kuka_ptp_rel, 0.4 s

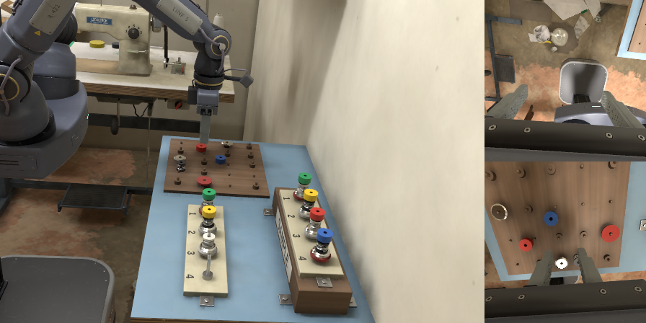R joints -8 36 1 95 -26 55 26, 489 -163 944, 0 -1 -100, -2 -100 1, 36. L joints -21 1 -4 105 -19 80 21, 356 207 1123, 0 0 -100, 0 -100 0, 110. Torso joints 530. Base. Camera 430 -1270 1451, 13 88 -46, 99 -9 11

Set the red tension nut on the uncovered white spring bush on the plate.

R: PTP_REL {A1 -6.98, A2 6.95, A3 0.05, A4 -1.68, A5 -0.42, A6 -2.78, A7 8.60}
